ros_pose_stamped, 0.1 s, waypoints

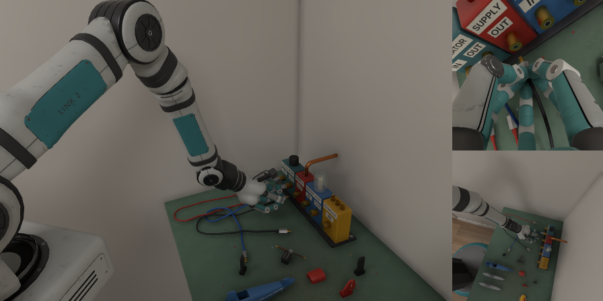R 660 -266 54, 48 -60 -64, -39 51 -77, 6, tips 0 -10 141, 10 -5 145, 9 8 144, -8 7 145, -9 -4 145. Base. Camera -115 -428 662, 81 33 -48, 32 -94 -9
pose: {position: {x: 0.6599, y: -0.2657, z: 0.0540}, orientation: {x: -0.293, y: 0.856, z: -0.402, w: 0.143}}
gripper: {position: 0.0063}
thumb: {thumb_x: 0.0000, thumb_y: -0.0104, thumb_z: 0.1414}
index: {index_x: 0.0102, index_y: -0.0046, index_z: 0.1450}
middle: {middle_x: 0.0094, middle_y: 0.0077, middle_z: 0.1444}
ring: {ring_x: -0.0082, ring_y: 0.0073, ring_z: 0.1446}
little: {little_x: -0.0089, little_y: -0.0041, little_z: 0.1453}
base: {forward: 0.0000, left: 0.0000, turn_left: 0.000}

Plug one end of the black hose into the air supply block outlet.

pose: {position: {x: 0.6597, y: -0.2674, z: 0.0541}, orientation: {x: -0.293, y: 0.856, z: -0.401, w: 0.142}}
gripper: {position: 0.0031}
thumb: {thumb_x: 0.0000, thumb_y: -0.0007, thumb_z: 0.1342}
index: {index_x: -0.0148, index_y: 0.0044, index_z: 0.1259}
middle: {middle_x: -0.0078, middle_y: -0.0111, middle_z: 0.1254}
ring: {ring_x: 0.0092, ring_y: -0.0120, ring_z: 0.1257}
little: {little_x: 0.0174, little_y: 0.0055, little_z: 0.1246}
base: {forward: 0.0001, left: -0.0001, turn_left: 0.000}
